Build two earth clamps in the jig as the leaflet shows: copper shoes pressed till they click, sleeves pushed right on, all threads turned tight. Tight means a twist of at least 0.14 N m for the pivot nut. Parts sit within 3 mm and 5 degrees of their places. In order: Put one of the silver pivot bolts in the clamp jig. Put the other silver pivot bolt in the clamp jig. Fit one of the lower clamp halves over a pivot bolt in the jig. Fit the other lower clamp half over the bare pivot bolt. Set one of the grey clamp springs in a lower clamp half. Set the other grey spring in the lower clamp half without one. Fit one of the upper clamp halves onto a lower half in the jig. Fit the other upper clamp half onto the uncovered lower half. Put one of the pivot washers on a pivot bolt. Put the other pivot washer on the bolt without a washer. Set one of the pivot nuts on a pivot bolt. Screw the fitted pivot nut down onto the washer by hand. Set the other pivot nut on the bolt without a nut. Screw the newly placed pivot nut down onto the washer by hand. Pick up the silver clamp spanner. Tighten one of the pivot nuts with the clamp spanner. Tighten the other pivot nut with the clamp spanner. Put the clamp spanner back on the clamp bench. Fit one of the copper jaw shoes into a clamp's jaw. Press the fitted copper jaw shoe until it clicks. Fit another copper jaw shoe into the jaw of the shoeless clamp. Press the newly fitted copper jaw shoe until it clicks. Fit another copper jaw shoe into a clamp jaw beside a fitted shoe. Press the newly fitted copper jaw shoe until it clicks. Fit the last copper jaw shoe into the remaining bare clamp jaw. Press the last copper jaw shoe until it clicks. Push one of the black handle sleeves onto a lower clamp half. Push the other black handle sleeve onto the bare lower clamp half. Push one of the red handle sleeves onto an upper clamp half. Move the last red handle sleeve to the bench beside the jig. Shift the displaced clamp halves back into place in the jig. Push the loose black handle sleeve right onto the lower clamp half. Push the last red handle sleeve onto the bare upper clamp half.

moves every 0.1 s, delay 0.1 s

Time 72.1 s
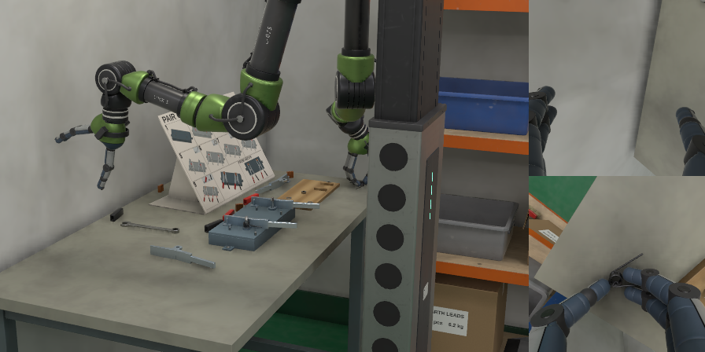C516 R575686866500600500406500465012t500485645i512514646m488514646e557599780 L388634738436571529564571470126t500575645i512426647m488426647e491596691

Rt500499500i500501500m500496500
Rt500499500m500496500
Rm500496500
Rm500496500
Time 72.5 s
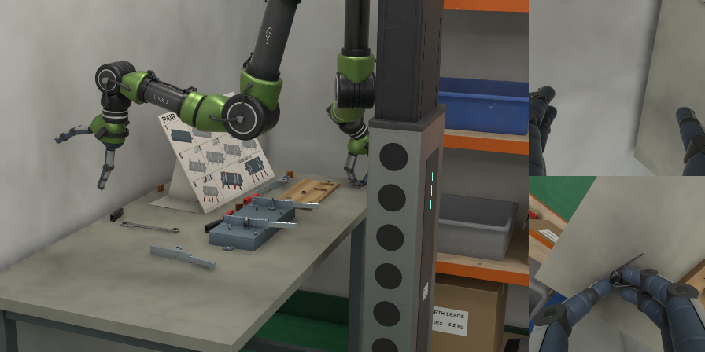C516 R575686866500600500406500465009t500485645i512515646m488509646e557599780 L388634738436571529564571470126t500575645i512426647m488426647e491596691

Rm500495500
Rt500503499i500498499m500499499
Rt500506498i500495499m500498499
Rt500509497i500493498m500496498
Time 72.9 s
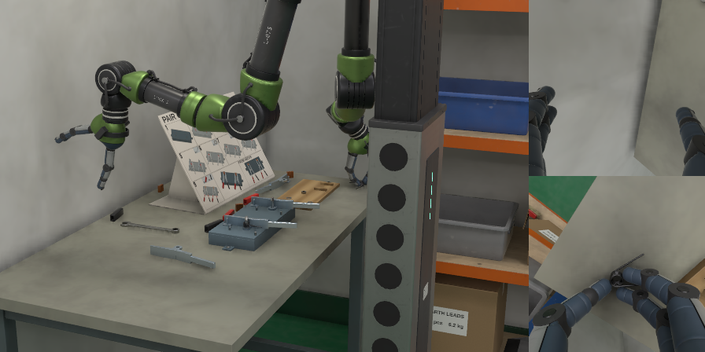C516 R575686866500600500406500465007t500486645i512514646m488505646e557599780 L388634738436571529564571470126t500575645i512426647m488426647e491596691

Rm500496498
R501496499i500493498
R500493499i500492497
R500488499i500491497
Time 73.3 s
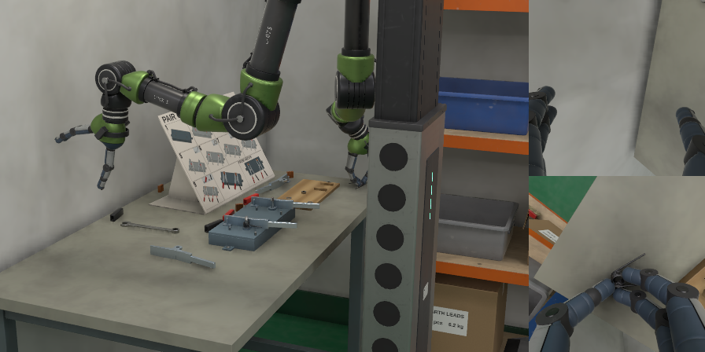C516 R575685866500600500406500465001t500490644i512514647m488502644e557599779 L388634738436571529564571470126t500575645i512426647m488426647e491596691

R500484500
R501482499
R501483500
R501489499
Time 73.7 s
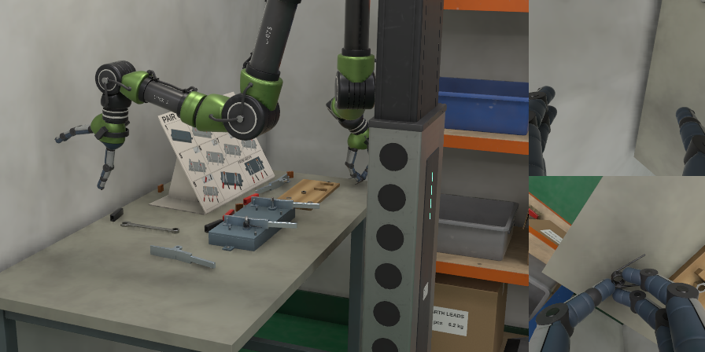C516 R575680866500600500406500465001t500490644i512514647m488502644e557599778 L388634738436571529564571470126t500575645i512426647m488426647e491596691

hold
hold
hold
R494490493499495498500
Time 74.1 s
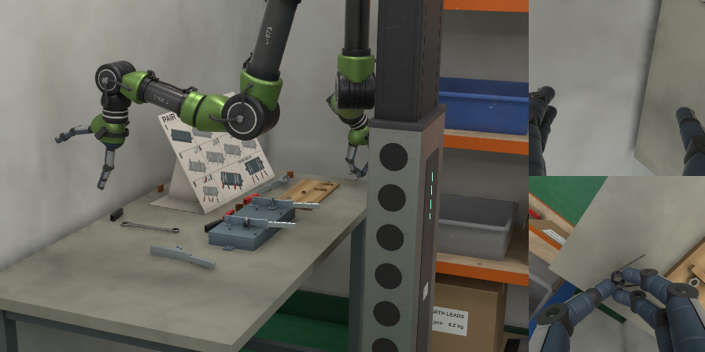C516 R575678866500600500406500465001t500490644i512514647m488502644e557599777 L388634738436571529564571470126t500575645i512426647m488426647e491596691

R486480485498490496500
R472468472496481494500
R461463461494473491500
R452470452490467489500
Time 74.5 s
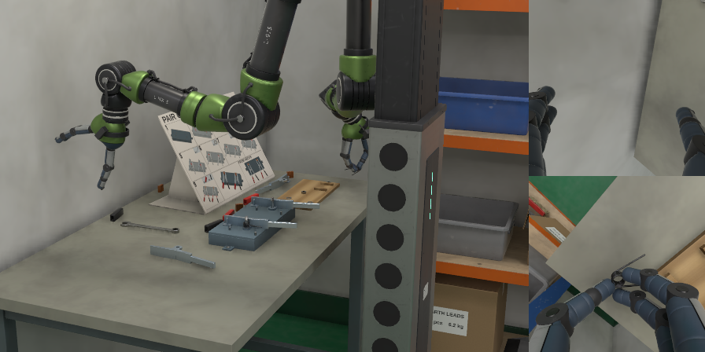C516 R567670859507600497415504448001t500490644i512514647m488502644e559598768 L388634738436571529564571470126t500575645i512426647m488426647e491596691

R447482449488465488500
R445494448485464489500
R445500447484464490500
R446502446484463493500
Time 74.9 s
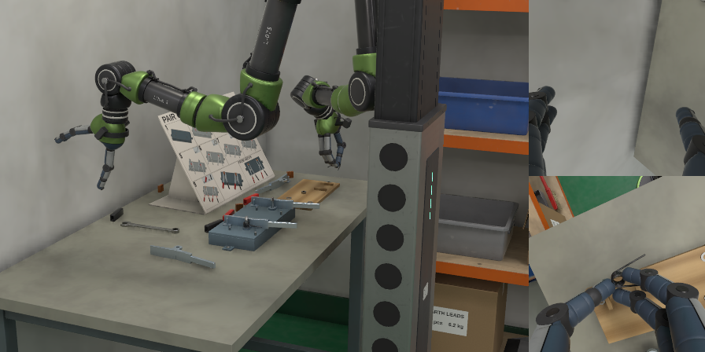C516 R548665842524596488444504417001t500490644i512514647m488502644e570596762 L388634738436571529564571470126t500575645i512426647m488426647e491596691

R448502444485463496500
R452501442486461502500
R455500440488460507500
R459499438490457512500
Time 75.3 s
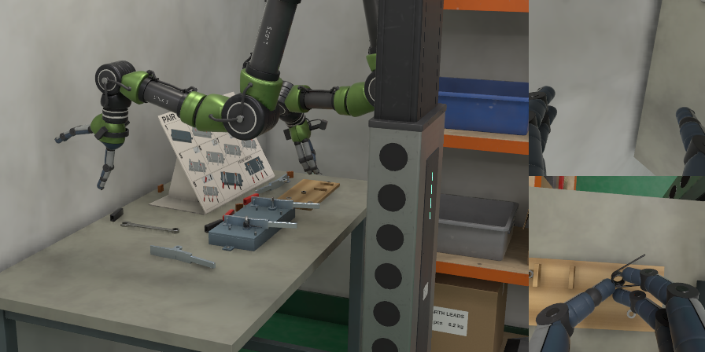C516 R531665823532594486486490401001t500490644i512514647m488502644e581594766 L388634738436571529564571470126t500575645i512426647m488426647e491596691

R462498437492456516500t500504499i500490496
R464498437493455518500
R464498437494454519500
R463498438494454518500
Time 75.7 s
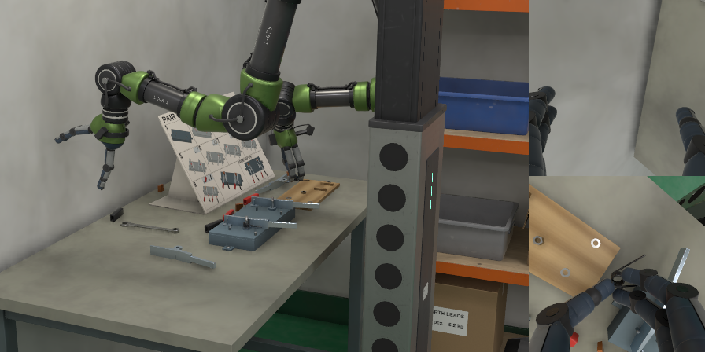C516 R517665803520598494540486409002t500489645i512514646m488502644e596590775 L389634738436571529564571470126t500575645i512426647m488426647e491596691

R463498440495456515500
R468499450496464511500
R475501461497473508500
R485506476498484505500
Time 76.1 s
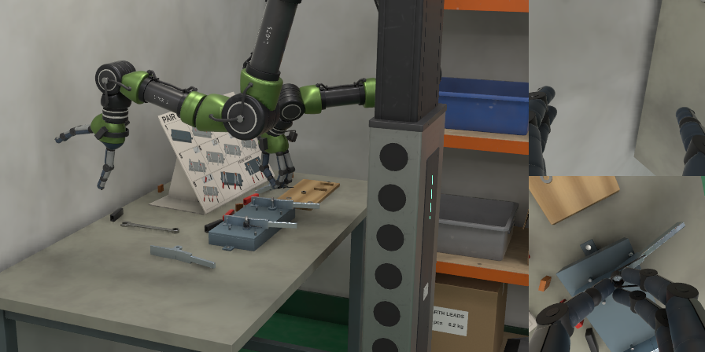C516 R506664786509600496577491437002t500489645i512513646m488502644e598589788 L388634738436571529564571470126t500575645i512426647m488426647e490596691

R492510488498492502500
R498509495
hold
hold
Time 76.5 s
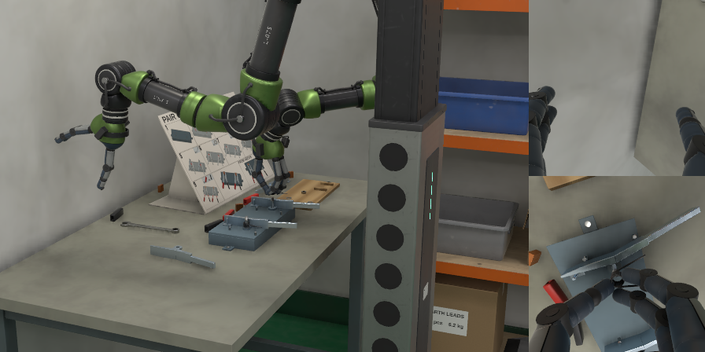C516 R503667783507600495581491442002t500489645i512513646m488502644e597590789 L388634738436571529564571470126t500575645i512426647m488426647e491596691

hold
R501500500501500502500
R501501500502500503500
R501501499503500504500
R501501499503500504500
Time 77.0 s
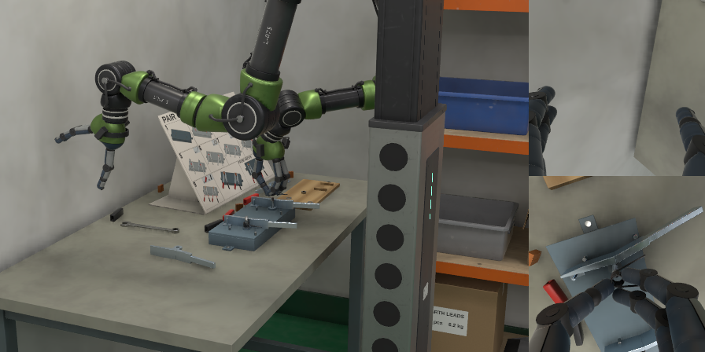C516 R503668783505600497581494442002t500489645i512513646m488502644e597590790 L388634738436571529564571470126t500575645i512426647m488426647e491596691

R501501499502500503500
hold
R501502500501500501500
R501503499
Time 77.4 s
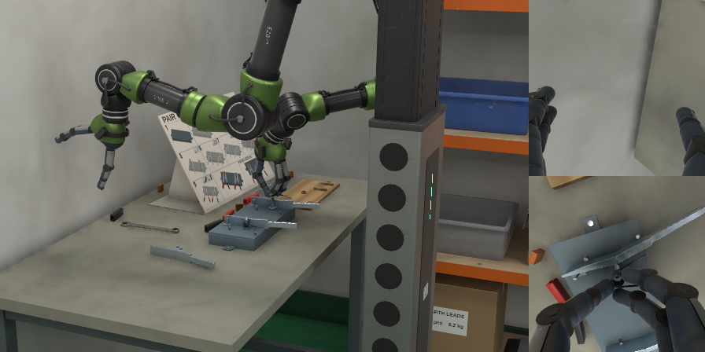C516 R503668783502600499581498442002t500489645i512513646m488502644e598589791 L388634738436571529564571470126t500575645i512426647m488426647e491596691

R501503499
R501503499
R500502500
hold
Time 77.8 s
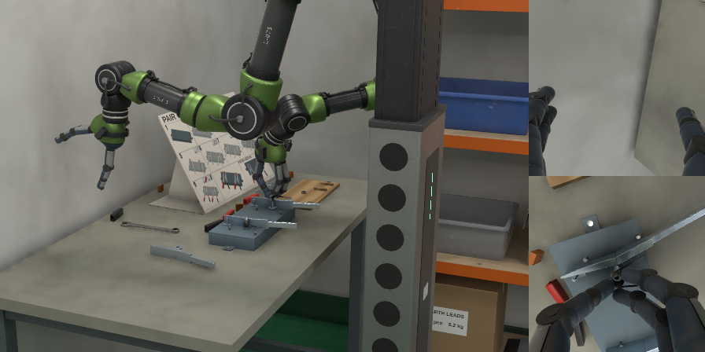C516 R504669783502600500581498442002t500489645i512513646m488502644e597589792 L388634738436571529564571470126t500575645i512426647m488426647e491596691

hold
hold
R501502499
R501505499
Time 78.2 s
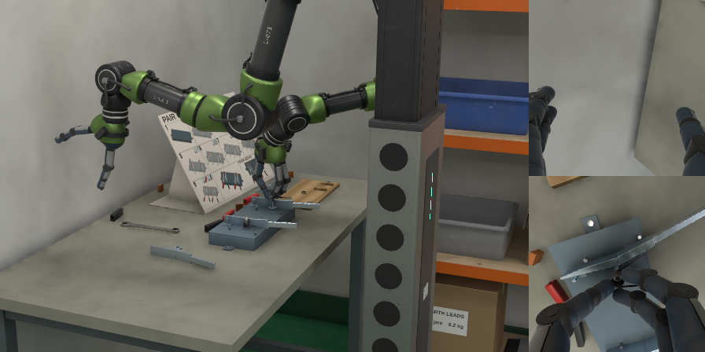C516 R503670783502600500581498442002t500489645i512513646m488502644e597589792 L388634738436571529564571470126t500575645i512426647m488426647e491596691

R501510499
R501513500
R501513500
R501510500
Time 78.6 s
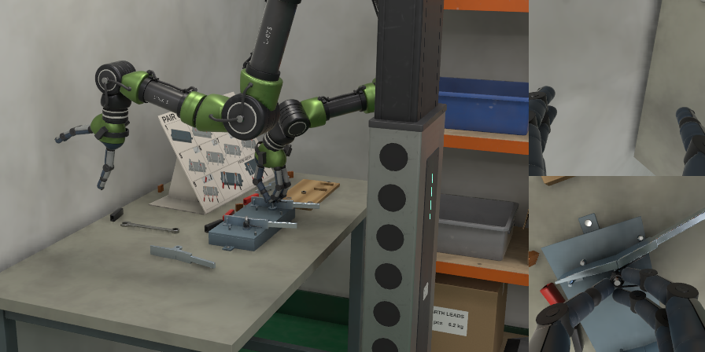C516 R503674783502600499581498442002t500489645i512513646m488502644e596590791 L388634738436571529564571470126t500575645i512426647m488426647e491596691

R501507500
R501504500t500504499i500493498
Rt500501499i500498499
R501501499t500499500i500501500m500501500
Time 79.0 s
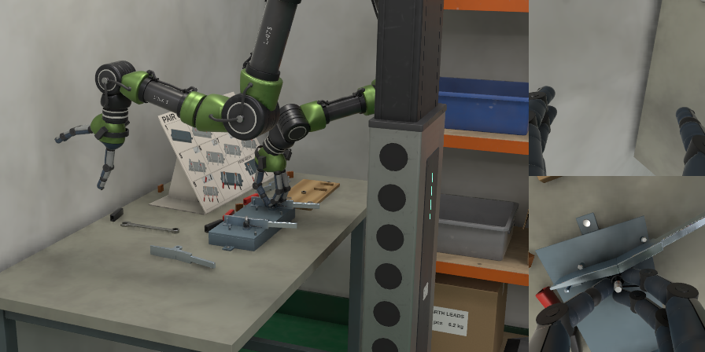C516 R503676783502600500581498442003t500488645i512514646m488502644e596590791 L388634738436571529564571470126t500575645i512426647m488426647e491596691

Rt500498500i500502500m500502500
Rt500497500i500503500m500504500
Rt500496500i500504500m500505501
Rt500494500i500505500m500513502
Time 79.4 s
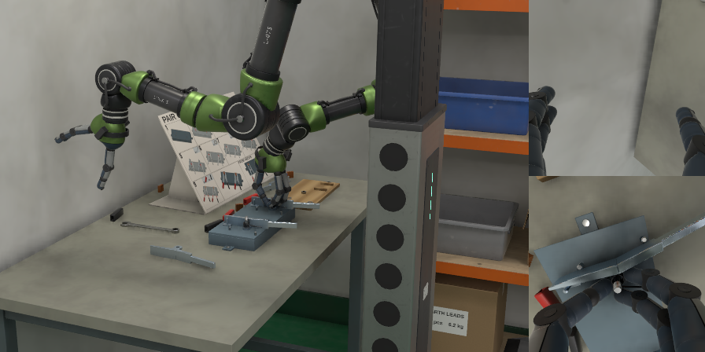C516 R503676783502600500581498442009t500485645i512517646m488505644e596590791 L388634738436571529564571470126t500575645i512426647m488426647e491596691

Ri500502500m500512502
Rm500510501
Rm500506501
R501498500t500499500 L502499499t500496500i500504500m500504500
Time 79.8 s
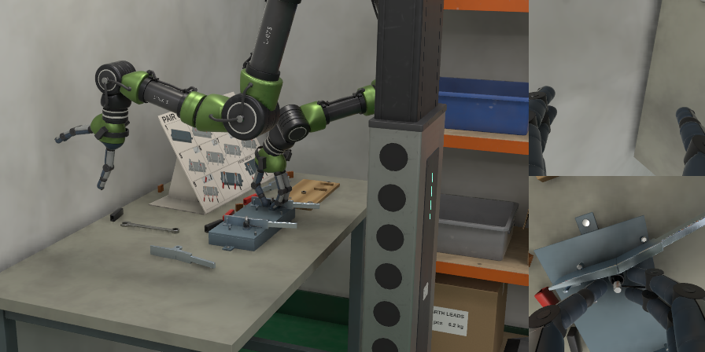C516 R503676783502600500581498442020t500481645i512519646m488517646e596590791 L388634738436571529564571470126t500575645i512426647m488426647e491596691

R501491500 L506499497501498498500t500488500i500512500m500512500
R501482500 L512499495502495496500t500488500i500512500m500512500
R499468499 L518499493504492494500t500489500i500511500m500511500
R497458499500500501500 L524500491505490492500t500489500i500511500m500511500
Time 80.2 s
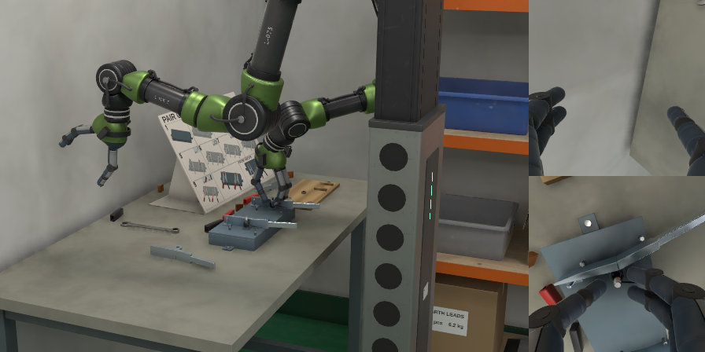C516 R503671783502600500581498442022t500480645i512519646m488518646e597589792 L391634736437573527568569475106t500562646i512439647m488439647e492596690

R496458499 L530500487506487491500t500489500i500511500m500511500
R497467500501500501500 L536501485507484489500t500489500i500511500m500511500
R499480500501500501500 L540502483508482488500t500489500i500511500m500511500
L541504483508481488500t500489500i500511500m500511500
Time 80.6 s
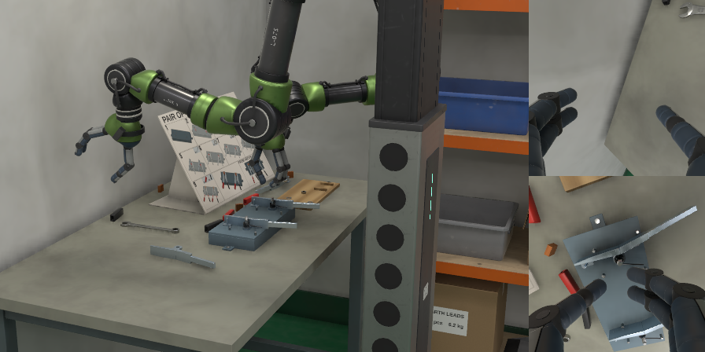C516 R502658783500600500581500442022t500480645i512519646m488518646e599589792 L404635731443579522580560496077t500548646i512454647m488454647e499598687

L541506483507480487500t500489500i500511500m500511500
L542509483507480487500t500489500i500512500m500512500
L541514483506480486500t500488500i500512500m500512500
L541521483505480486500t500488500i500512500m500512500
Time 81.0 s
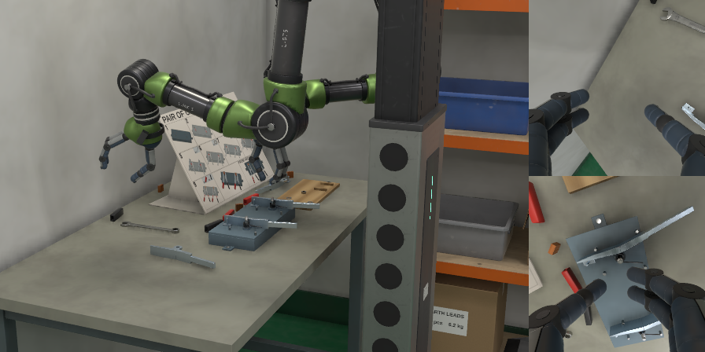C516 R502658783500600500581500442022t500480645i512519646m488518646e599588792 L417638725450585516586548517053t500536646i512466647m488466647e508599683

L540525483503480485500t500488500i500513500m500513500
L539527484502480485500t500491500i500509500m500509500
L538528484502480485500t500489497i500508498m500508498
L538529484501480486500t500496500i500504500m500504500
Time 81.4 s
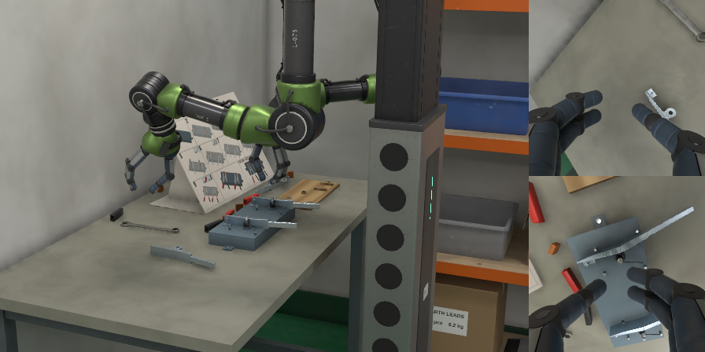C516 R502658783500600500581500442022t500480645i512519646m488518646e599588792 L430647720462592508586532539028t500523645i512478647m488478647e517599680

L538529484500480486500t500490497i500508498m500508498
L538529484499481486500t500480491i500517494m500517494
L537529484499481487500t500497499i500503499m500503499
L537529484498481487500t500507503i500496502m500496502
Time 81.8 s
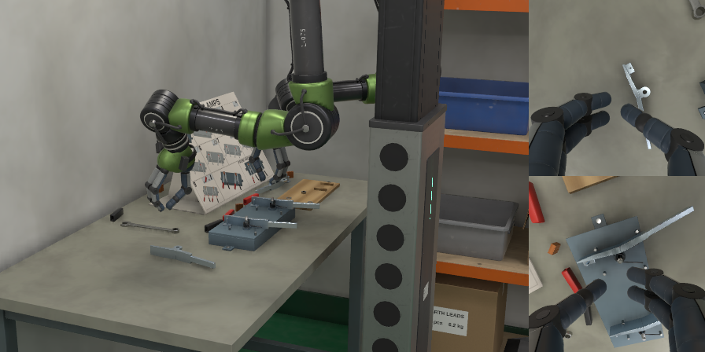C516 R502658783500600500581500442022t500480645i512519646m488518646e599588792 L445659713479598500578517561005t500510641i512488644m488488644e524598678

L534530485498481489500i500491504m500491504
L532530487497483490500t500507503
L526527489497486493500
L519523492498489495500
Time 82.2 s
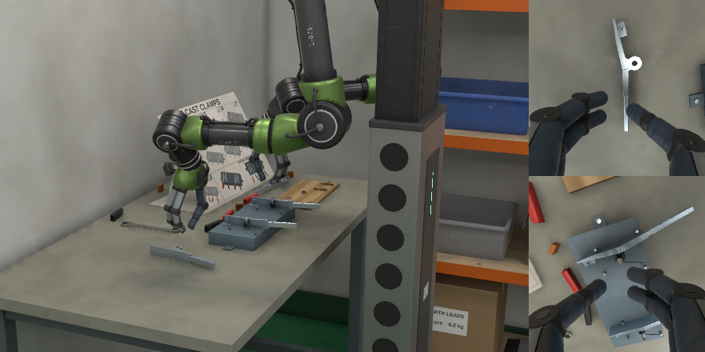C516 R502658783500600500581500442022t500480645i512519646m488518646e599588792 L455668708490599493566511574021t500520646i512481647m488481647e530597677

L512518495499493497500
L508515497499496498500
L504509498
hold
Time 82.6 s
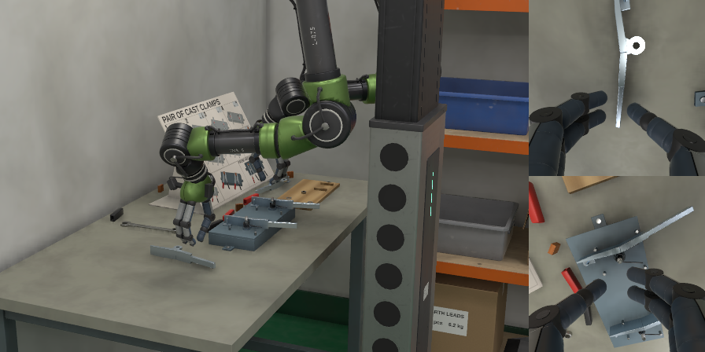C516 R502658783500600500581500442022t500480645i512519646m488518646e599588792 L458673707493599492563511577021t500520646i512481647m488481647e531597676

hold
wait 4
L499500501
hold
hold
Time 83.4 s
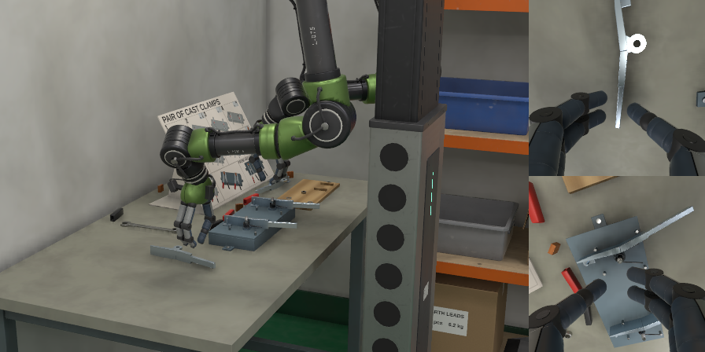C516 R502658783500600500581500442022t500480645i512519646m488518646e599588792 L457673707493599492563511577021t500520646i512481647m488481647e531597676

hold
hold
L501505500500499500500
L501511500
L502517500500498499500
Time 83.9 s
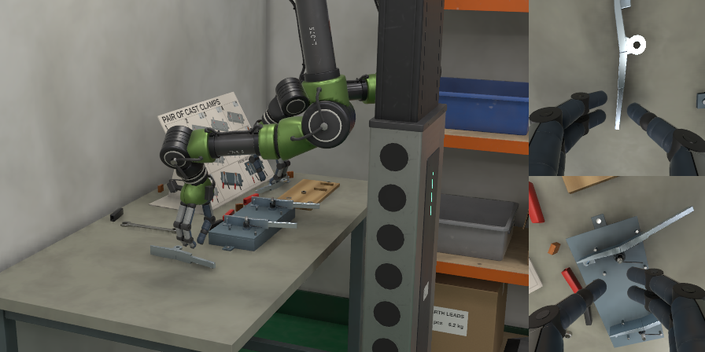C516 R502658783500600500581500442022t500480645i512519646m488518646e599588792 L457676707493599492562511578021t500520646i512481647m488481647e531597676

L502521500
L501521500
L501519500501499500500
L500514500
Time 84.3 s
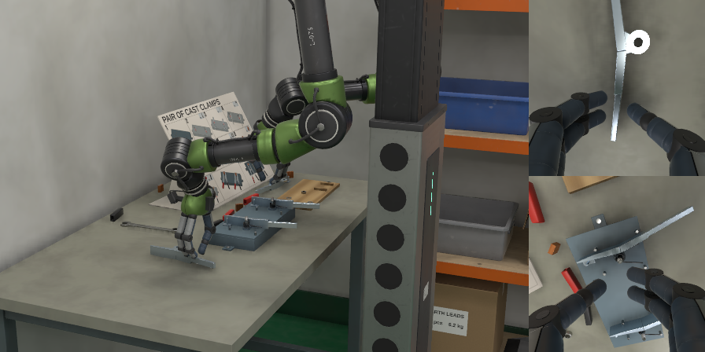C516 R502658783500600500581500442022t500480645i512519646m488518646e599588792 L458682708494599492561510579022t500520646i512481647m488481647e529597677

L500510500
hold
hold
hold
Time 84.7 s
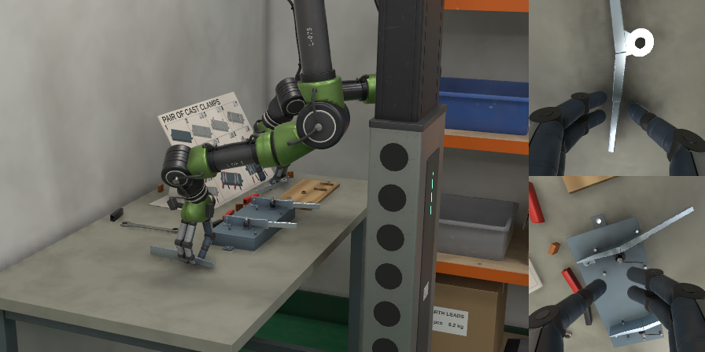C516 R502658783500600500581500442022t500480645i512519646m488518646e599588792 L458684708494600492561510579022t500520646i512481647m488481647e528597677

Lt500496500i500505500m500505500
Lt500495500
Lt500495500i500506500m500506500
Lt500495500i500506500m500506500
Lt500495500i500506500m500506500
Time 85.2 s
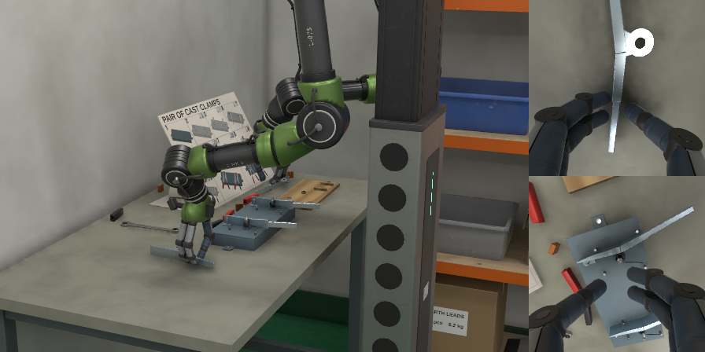C516 R502658783500600500581500442022t500480645i512519646m488518646e599588792 L458684708494600492561510579012t500515646i512486647m488486647e528597677

Lt500495500i500506500m500506500
Lt500495500i500503500m500506500
Lt500493496i500506497m500506497
Lt500479488i500517491m500516491
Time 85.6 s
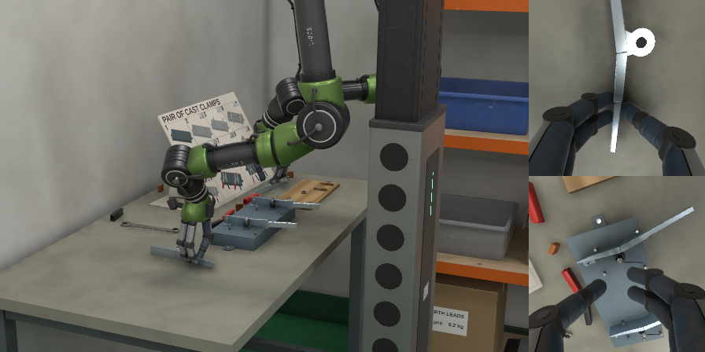C516 R502658783500600500581500442022t500480645i512519646m488518646e599588792 L458684708494600492561510579004t500512646i512490647m488490648e528597677

Lt500468478i500527484m500526484
Lt500466476i500528483m500528483
L500497500
L501493500t500468478
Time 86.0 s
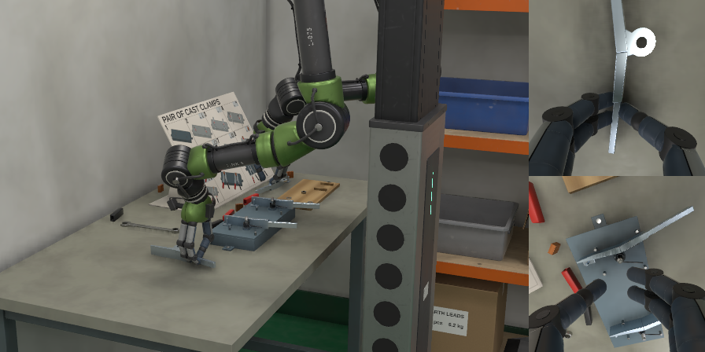C516 R502658783500600500581500442022t500480645i512519646m488518646e599588792 L458684708494600492561510579001t500509644i512491646m488491646e528597677

L501487500i500528484
L501483500
L500482500
L500483500
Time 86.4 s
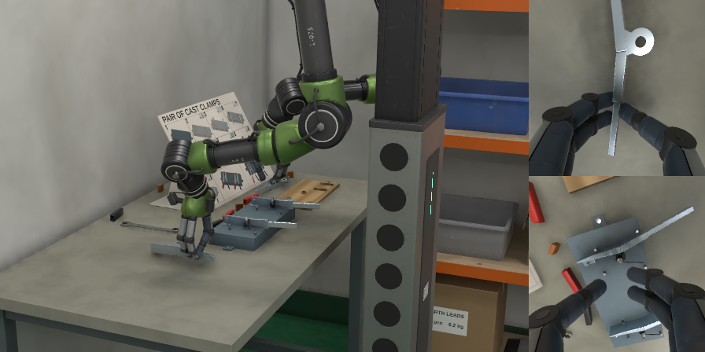C516 R502658783500600500581500442022t500480645i512519646m488518646e599588792 L458680708494600492561510579001t500509644i512491646m488491646e530597677

L500488499
hold
hold
L501499500
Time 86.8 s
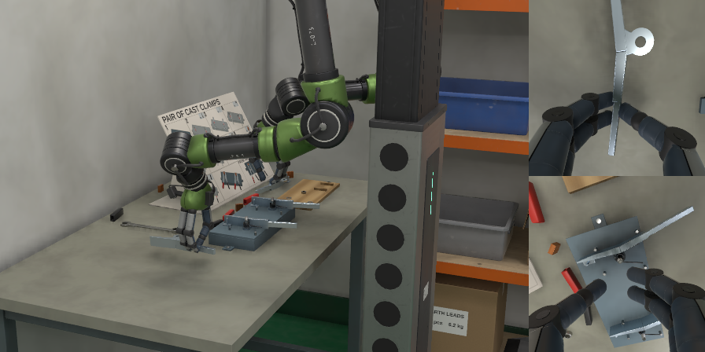C516 R502658783500600500581500442022t500480645i512519646m488518646e599588792 L458677707494600492561510579001t500509644i512491646m488491646e530597677

L501499500500500501500
hold
hold
L508490505
L518481511
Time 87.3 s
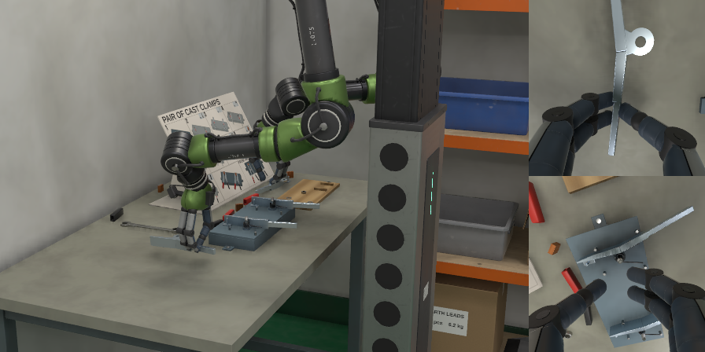C516 R502658783500600500581500442022t500480645i512519646m488518646e599588792 L458676708494599492560510579001t500509644i512491646m488491646e531597676

L534474521
L548474529500501501500
L558482535t500469479i500529483
L562490538501501502500
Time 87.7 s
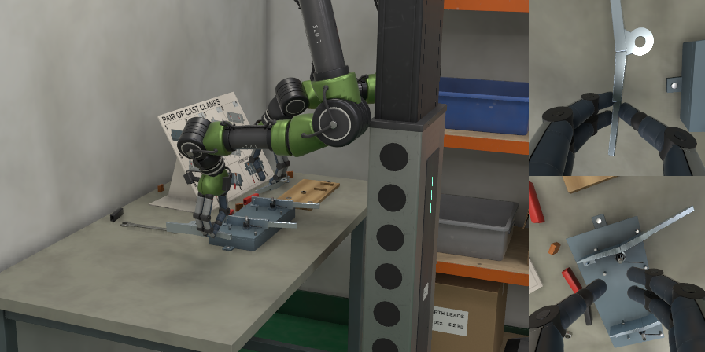C516 R502658783500600500581500442022t500480645i512519646m488518646e599588792 L475668718493599491561512578001t500509644i512491646m488491646e539593666

L563496538
L561499537
L552500531
L540502524
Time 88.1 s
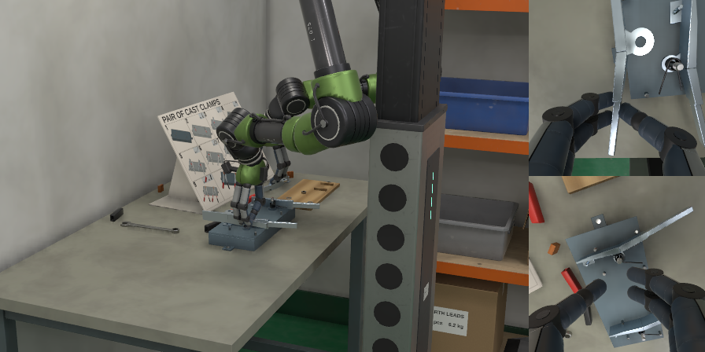C516 R502658783500600500581500442022t500480645i512519646m488518646e599588792 L493668728491599491561512578001t500509644i512491646m488491646e533591650

L524506515
L511510508
L504508503501500500500
L501504501
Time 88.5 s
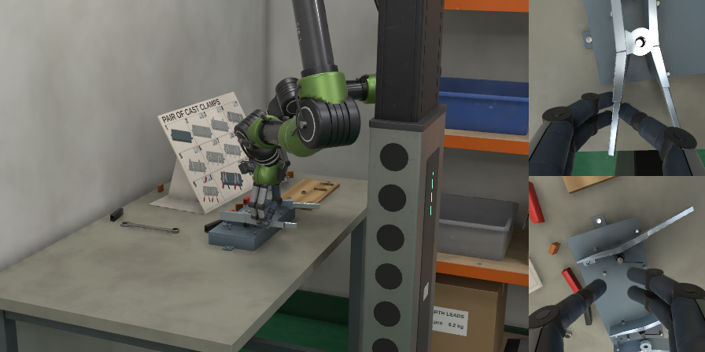C516 R502658783500600500581500442022t500480645i512519646m488518646e599588792 L499670732492599492561512578001t500509644i512491646m488491646e527591647

hold
hold
hold
L500500500500500502500
L500502500499500504500
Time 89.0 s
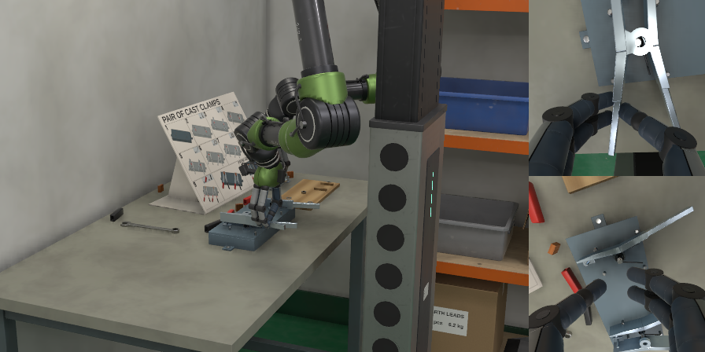C516 R502658783500600500581500442022t500480645i512519646m488518646e599588792 L499671732492599492561511578001t500509644i512491646m488491646e527591647

L500503499499500505500
L500503499499500505500
L500502499
L500502500
